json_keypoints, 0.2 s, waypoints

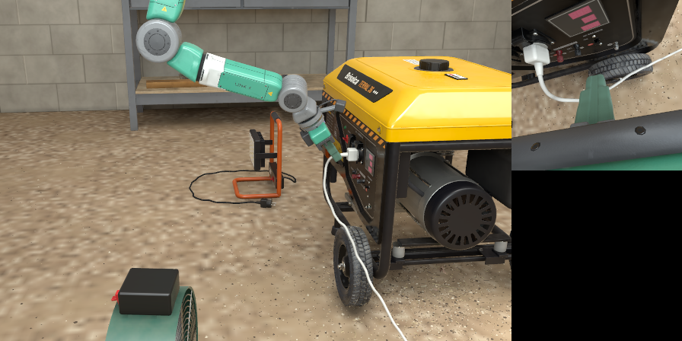R -30 340 460, -18 57 -80, 98 2 -21, 0. Base. Camera 1381 -27 912, -94 10 -32, 11 99 0
{"arm": {"points": [-8.3, 271.1, 555.7, -39.9, 339.7, 461.8, -20.3, 340.1, 457.7]}, "base": [0.0, 0.0, 0.000]}

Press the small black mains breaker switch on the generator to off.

{"arm": {"points": [-9.5, 282.2, 545.7, -41.0, 350.8, 451.8, -21.5, 351.2, 447.7]}, "base": [0.0, -0.1, 0.000]}
